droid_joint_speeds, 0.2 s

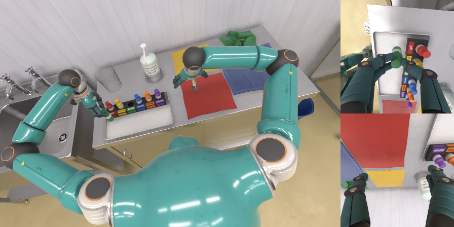R joints 88 55 -53 119 75 -100 -10, 460 -119 1079, 43 0 -90, 0 100 0, 126, tips 0 -75 146, 12 74 147, -12 74 147. L joints 77 79 -53 101 -82 99 42, 447 332 1040, 0 -1 -100, 100 1 0, 12, tips 0 15 145, 12 -13 146, -12 -16 147. Torso joints 483. Base. Camera -56 -32 1665, 53 5 -85, -18 -97 -18

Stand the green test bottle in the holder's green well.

[0.00, 0.00, 0.00, 0.00, 0.00, 0.00, 0.00, 0.00, 0.000, 0.000, 0.000, 0.000, 0.000, 0.000, 0.000, 0.000, 0.000, 0.16, -0.30, -0.04, -0.17, -0.07, 0.10, 0.13, 1.00, 0.000, 0.000, 0.000, 0.000, 0.000, 0.000, 0.000, 0.000, 0.000, 0.000, 0.000, 0.000, 0.00]
